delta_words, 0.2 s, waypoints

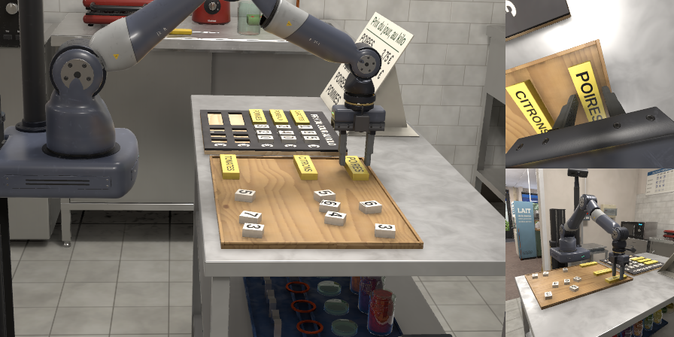R 250 561 1790, 0 100 1, 100 0 9, 46. Base. Camera 594, 1 31 95, 100 -4 0

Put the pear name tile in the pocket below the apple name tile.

R left 1 down 4 tipaway 0 B500500500
